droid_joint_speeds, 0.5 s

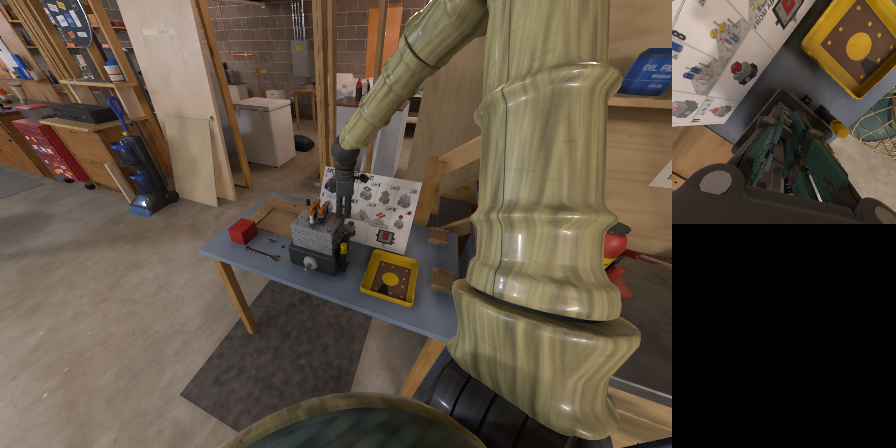R joints 153 22 -6 109 -25 -42 -57, 674 -423 215, 1 0 -100, -86 51 -1, 12. Torso joints 601. Base. Head -32 38. Camera 124 -47 682, 67 -42 -62, -53 -85 0

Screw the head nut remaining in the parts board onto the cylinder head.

[0.00, 0.05, 0.04, -0.02, -0.07, -0.03, -0.15, 0.94, 0.000, 0.000, 0.000, 0.000, 0.00, 0.00]
